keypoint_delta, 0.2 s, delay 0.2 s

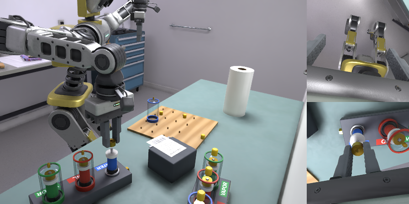R -92 339 537, 0 100 0, -68 0 -73, 20. L -61 188 1259, 0 100 0, 0 0 -100, 110. Base. Camera 476, 2 39 92, 100 -5 0

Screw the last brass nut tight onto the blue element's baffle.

R500505500488500498511500502 B500500500
